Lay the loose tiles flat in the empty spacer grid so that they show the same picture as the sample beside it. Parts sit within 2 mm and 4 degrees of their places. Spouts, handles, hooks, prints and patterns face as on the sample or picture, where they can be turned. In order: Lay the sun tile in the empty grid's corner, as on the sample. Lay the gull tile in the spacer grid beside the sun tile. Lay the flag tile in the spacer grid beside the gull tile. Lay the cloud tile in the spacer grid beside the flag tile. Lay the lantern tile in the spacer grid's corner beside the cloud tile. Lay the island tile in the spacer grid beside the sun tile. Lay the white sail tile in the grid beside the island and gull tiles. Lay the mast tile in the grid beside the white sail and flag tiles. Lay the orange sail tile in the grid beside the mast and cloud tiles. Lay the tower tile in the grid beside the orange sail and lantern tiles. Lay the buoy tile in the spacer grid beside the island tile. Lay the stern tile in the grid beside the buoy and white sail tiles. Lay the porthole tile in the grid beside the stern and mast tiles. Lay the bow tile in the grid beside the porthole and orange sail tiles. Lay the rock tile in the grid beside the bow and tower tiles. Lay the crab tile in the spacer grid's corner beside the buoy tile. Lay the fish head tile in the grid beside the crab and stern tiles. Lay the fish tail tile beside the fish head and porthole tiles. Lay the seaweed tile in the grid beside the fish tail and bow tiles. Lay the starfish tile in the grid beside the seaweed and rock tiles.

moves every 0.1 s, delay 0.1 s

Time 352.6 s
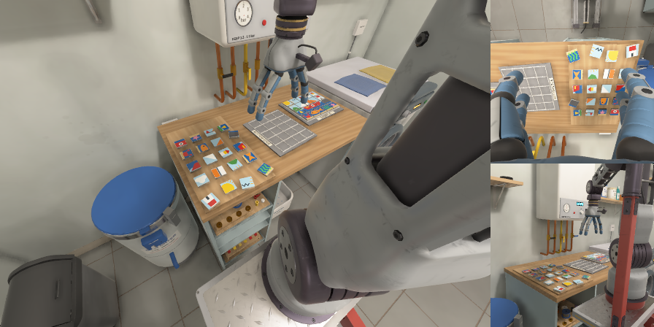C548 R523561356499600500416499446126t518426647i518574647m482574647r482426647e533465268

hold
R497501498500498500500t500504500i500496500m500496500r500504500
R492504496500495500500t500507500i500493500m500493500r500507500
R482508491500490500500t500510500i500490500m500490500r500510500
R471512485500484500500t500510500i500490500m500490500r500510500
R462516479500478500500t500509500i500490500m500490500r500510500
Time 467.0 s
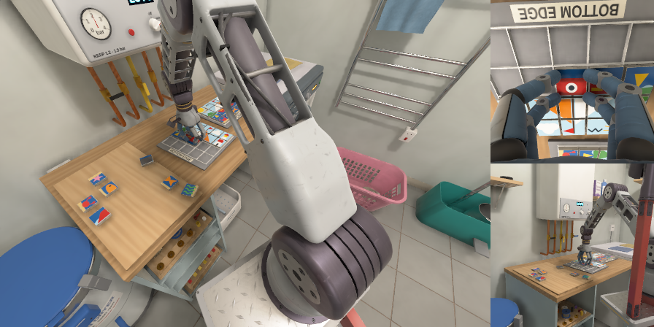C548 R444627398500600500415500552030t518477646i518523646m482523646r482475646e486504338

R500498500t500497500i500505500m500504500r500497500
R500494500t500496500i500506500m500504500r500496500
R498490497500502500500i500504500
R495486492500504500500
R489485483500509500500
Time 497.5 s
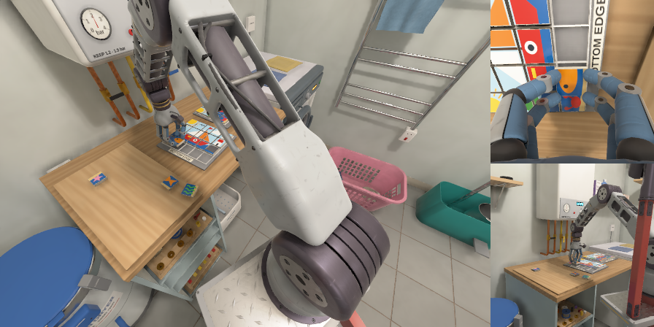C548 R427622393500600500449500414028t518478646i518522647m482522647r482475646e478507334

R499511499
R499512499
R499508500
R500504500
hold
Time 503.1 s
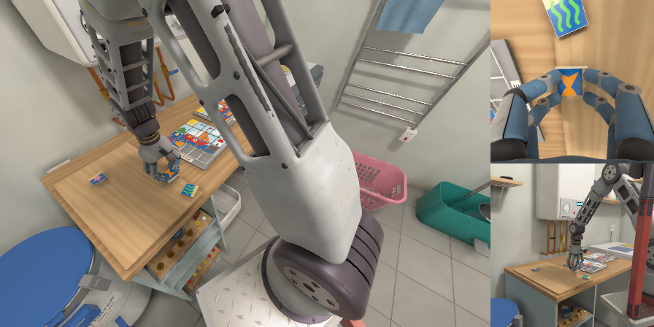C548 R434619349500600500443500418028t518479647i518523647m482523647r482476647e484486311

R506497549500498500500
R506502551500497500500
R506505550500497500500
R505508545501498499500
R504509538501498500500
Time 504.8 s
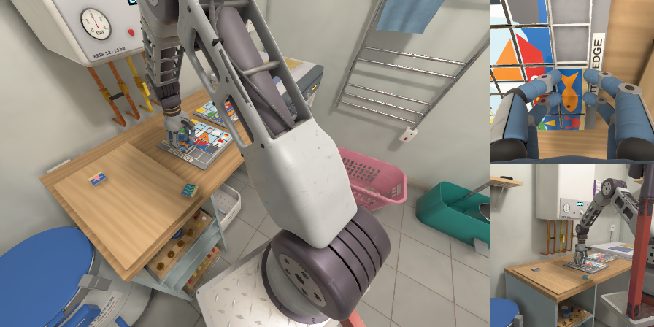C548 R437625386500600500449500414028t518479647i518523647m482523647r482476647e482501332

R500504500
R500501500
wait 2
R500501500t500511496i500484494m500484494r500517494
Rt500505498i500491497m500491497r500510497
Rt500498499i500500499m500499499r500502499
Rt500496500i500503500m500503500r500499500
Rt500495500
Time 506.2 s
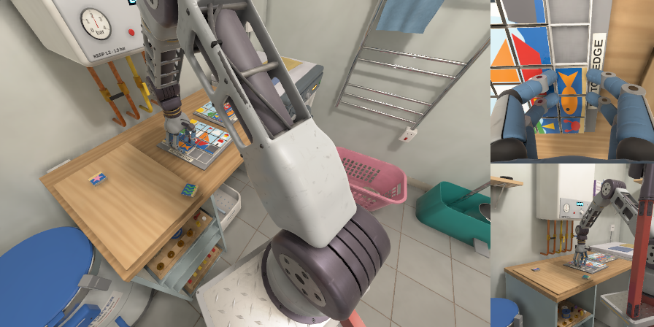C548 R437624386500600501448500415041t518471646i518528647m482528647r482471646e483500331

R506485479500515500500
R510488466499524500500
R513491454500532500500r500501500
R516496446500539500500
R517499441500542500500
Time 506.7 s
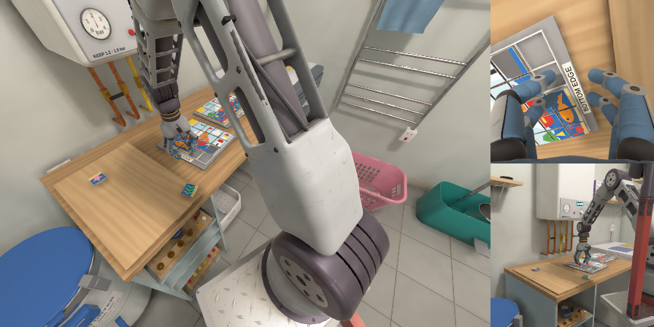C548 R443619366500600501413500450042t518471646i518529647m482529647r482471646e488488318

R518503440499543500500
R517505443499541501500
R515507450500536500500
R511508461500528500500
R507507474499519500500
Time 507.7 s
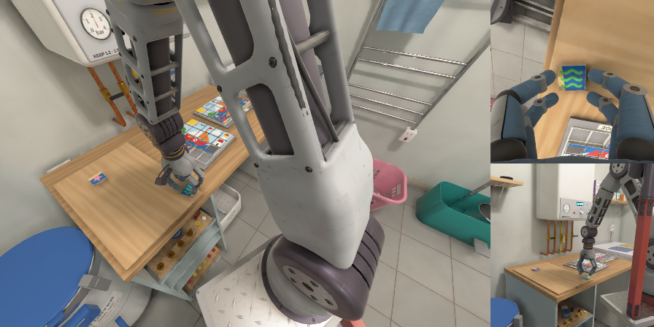C548 R453623334500600500404500527042t518471646i518529647m482529647r482471646e491479304

R500504501
R501509501
R501511500
R500510500t500504499i500494499m500494499r500505499
R500507500t500501500i500499500m500499500r500501500
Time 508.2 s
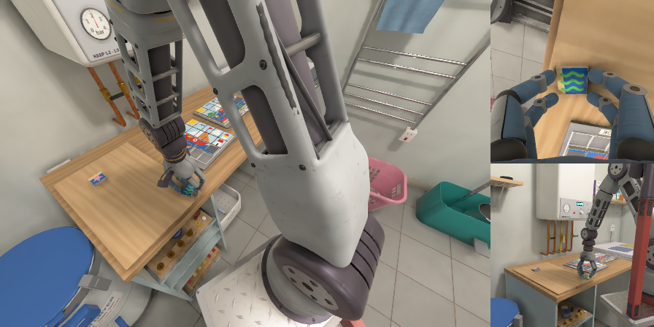C548 R454627334500600500404500527041t518471646i518528646m482528646r482472646e489481306

Rt500501500i500497500m500497500r500502500
Rt500505499i500492498m500493498r500507499
Rm500492498
Rt500506499i500492498m500492498r500508498
Rt500504499i500492498m500492498r500508498
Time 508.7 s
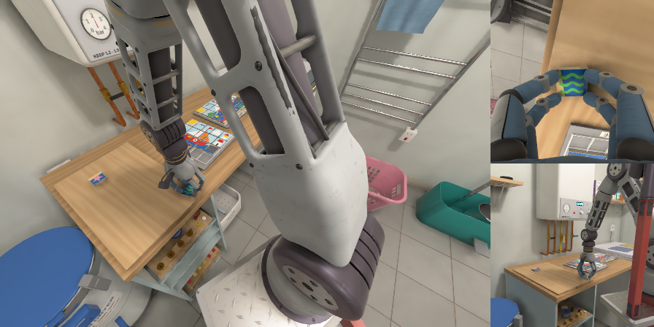C548 R454627334500600500404500527029t518478645i518523645m482523645r482475646e488482306

Rt500504499i500491498m500491498r500510498
Rt500504499i500490497m500490497r500511497
Rt500505499i500489497m500488497r500513497
Rt500506498i500487496m500487496r500514496
R500500500t500507498i500486496m500486496r500515496
R500496500
R500490501500501500500
R500484504500505500500r500516495
R499481510500511500500
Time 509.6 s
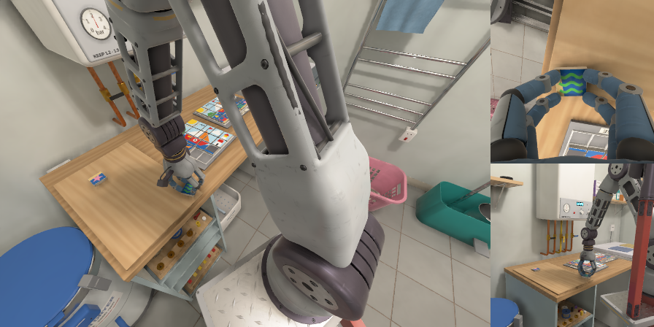C548 R454624335500600500404500528029t518477646i518522646m482522646r482475646e490481305

R498483519500522500500
R497487528500533500500
R497492535500541500500
R497495539500546500500
R497499542500548500500
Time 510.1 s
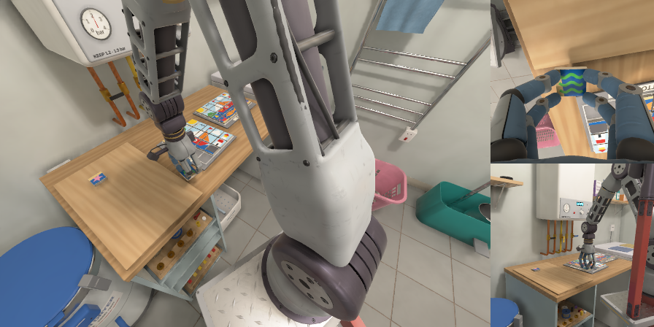C548 R452617351500600500441501581029t518477646i518522646m482522646r482475646e494481310

R497501542501548500500
R497504541501548500500
R497505540501548500500
R497508537501544500500
R497510532501537500500
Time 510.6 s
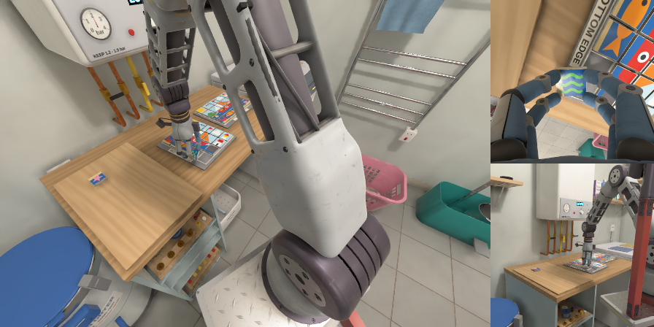C548 R450619373500600500525500597029t518477646i518522646m482522646r482475646e491489322

R498509522501526500500
R499506513500516501500
R499503506500508501500
R500502502501502500500
hold
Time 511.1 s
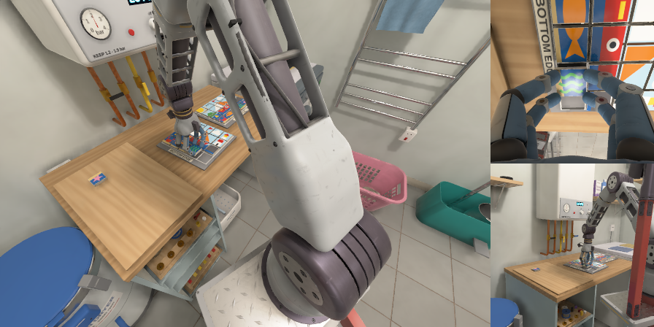C548 R449622380500600500551500586029t518477646i518522646m482522646r482475646e490493327

hold
R501505500500500500500
R501511501500501500500
R501512501
R500508500
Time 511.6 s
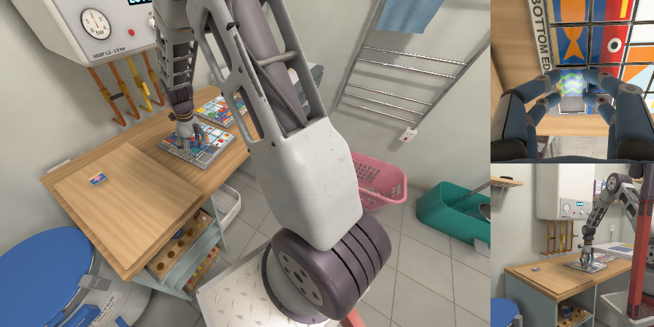C548 R450626380500600500552500585029t518477646i518522646m482522646r482475646e489494329

hold
R500501500
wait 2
Rt500507498i500488496m500488496r500515496
Rt500502499i500495498m500494498r500508498
Rt500497501i500502501m500502501r500501500
Rt500495501i500505501m500505501r500498500
Rt500495501i500506501m500506501r500497500
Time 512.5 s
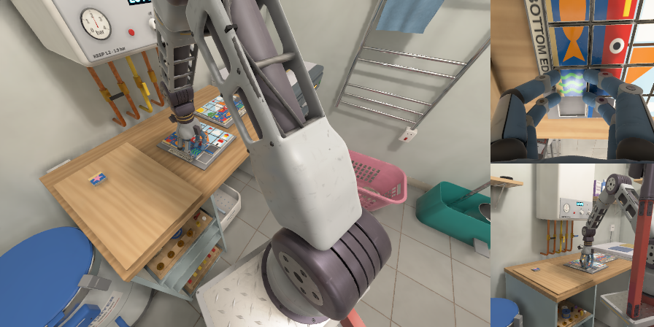C548 R450627380500600500552500586030t518477646i518523646m482523646r482475646e488495329

Rm500504500
Rm500503500
Rm500503500
R500498500t500498500i500505500m500505500r500499500
R500494500
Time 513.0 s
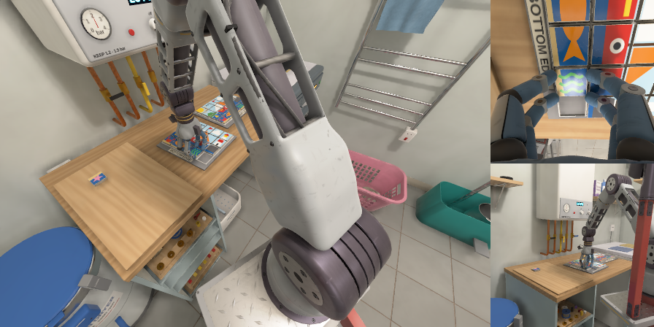C548 R450626380500600500552500586039t518472646i518527646m482527646r482472646e488495329

R497490499
R491486497i500500501m500500501
R481485492500501500500i500499500m500499500
R468487488
R457492483500501500500m500499500
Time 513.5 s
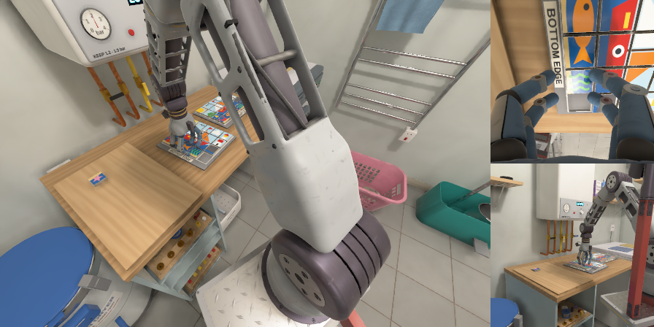C548 R444620377500600500553500585043t518471646i518530647m482530647r482472646e488492326

R450495480500502500500
R446497478
R445499478499501500500
R445501477499502500500
R445500478500502501500
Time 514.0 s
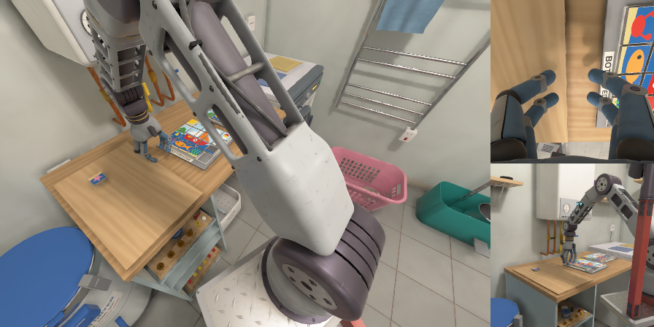C548 R413618365501600500555500583043t518471646i518529646m482529647r482472646e472499319

R444500478500502501500
R445501478
R445503477500501500500
R445504478500502501500
R448506479500502501500
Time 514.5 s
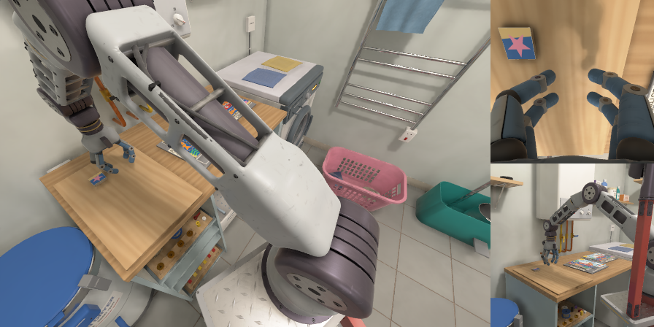C548 R382619352500600500558500582043t518471646i518529646m482529647r482472646e455512313

R454508481
R464508485500501500500
R477507491
R488504495
R496502499
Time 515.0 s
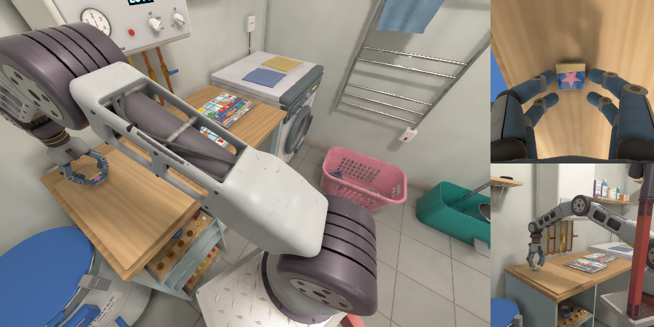C548 R365623345501600500559500581043t518471646i518529646m482529647r482472646e445526310

R499500500
hold
hold
R502506501
R503511501500499500500t500501500i500499500m500498500r500501500
R502511500t500502500i500497500m500496500r500503500
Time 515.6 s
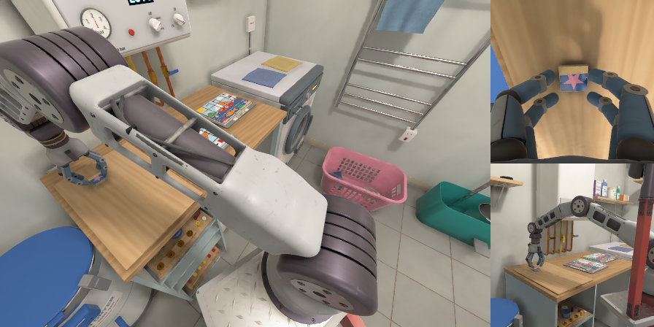C548 R365624345500600500559500581043t518471646i518529646m482529647r482472646e445526310

R500507500t500506499i500491498m500491498r500509498
R500505500t500501500i500499500m500499500r500500501
R500502500
Rt500500501i500502501m500502501r500498501
Rt500504500
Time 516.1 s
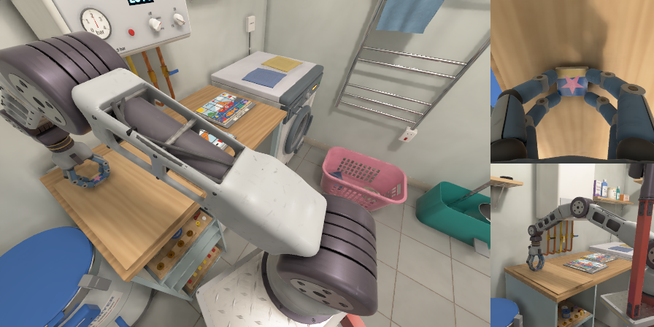C548 R366627345500600500558500581037t518473647i518526646m482526646r482474647e445527310

Rt500505500i500501500
Rt500501500i500499500m500499500r500501500
Rt500505498i500492498m500492498r500508498
Rt500509497i500485496m500485496r500515496
Rt500512496i500482495m500482494r500518494
Rm500483495r500517495
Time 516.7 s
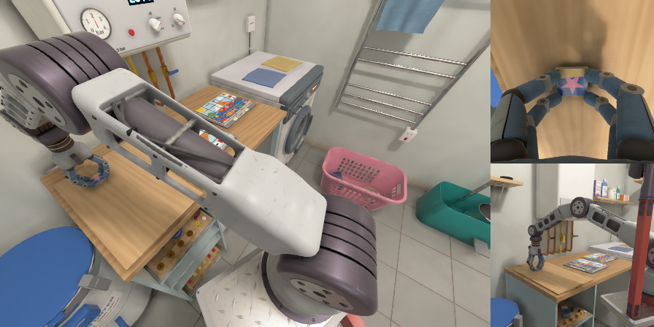C548 R366627345500600500558500581029t518479646i518523646m482523646r482476646e445527310

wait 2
R500496500
R501491500
R506484502501497501500
R514481505500492501500
R528481509500486500500
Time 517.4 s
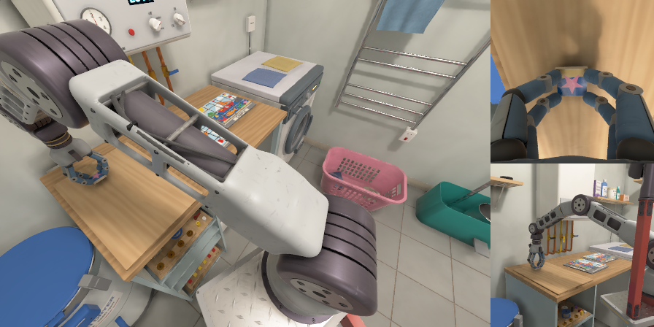C548 R369621346500600500554500584029t518479646i518523646m482523647r482476646e448521310

R541487512500479499500
R552490515500474500500
R559495518500471500500
R561497519500469499500
R561499519500468499500
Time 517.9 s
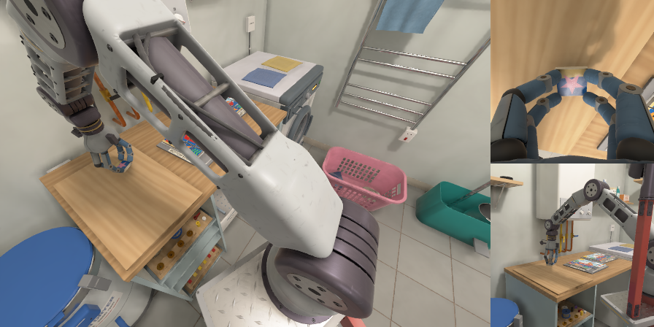C548 R397617355500600500508500600029t518479646i518523646m482523647r482476646e464502313

R561499518500468499500
R562500518499469499500
R561501518499469499500
R561502519500469499500
R561503519500469499500
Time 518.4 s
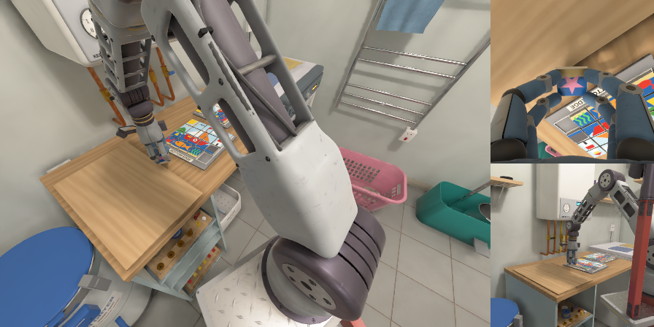C548 R431617365500600500451500587029t518479646i518523646m482523647r482476646e482491318

R560505518500469499500
R555508516500472500500
R547509514500476500500
R533509510500482499500
R520506506500489499500
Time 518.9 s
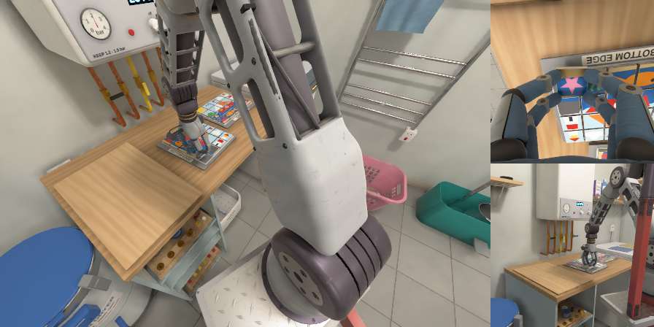C548 R458621374499600500416500555029t518479646i518523646m482523647r482476646e494488324

R509504503500495499500
hold
hold
hold
R500505500
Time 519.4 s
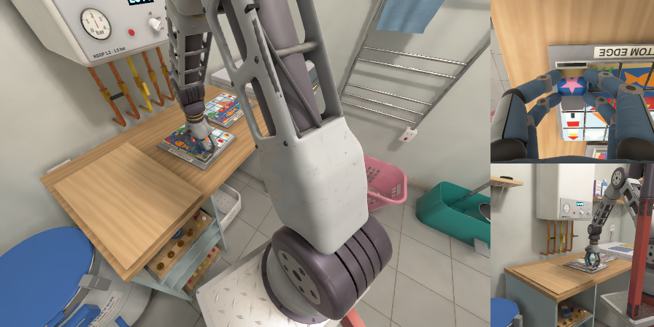C548 R460622374500600500414500551029t518479646i518523646m482523647r482476646e495488324

R500510500500501500500
R499511500
R499508500
R500504500
hold
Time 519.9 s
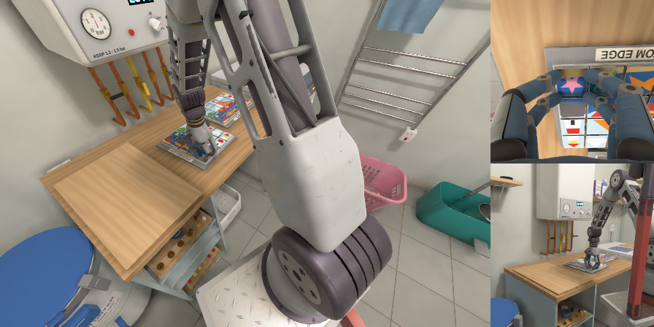C548 R460627374500600500415500552029t518479646i518523646m482523647r482476646e494490326

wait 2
Rt500508498i500486496m500485495r500516495
Rt500503499i500493498m500492498r500509498
Rt500497501i500501500m500500499r500501500
Rt500495500i500503500m500503500r500498500
Rt500495501i500504501m500504500
Rr500497500
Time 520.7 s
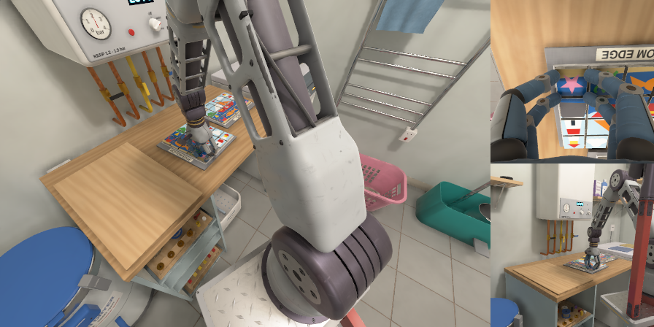C548 R460627374500600500415500552035t518474646i518525646m482525646r482475647e494490327

R500498500t500497500i500503500m500503500r500497500
R500494500i500504500m500503500r500497500
R503478506t500497500i500504500m500503500r500497500
R508455517t500495500i500506500m500506500r500495500
R511442524t500492500i500508500m500508500r500492500
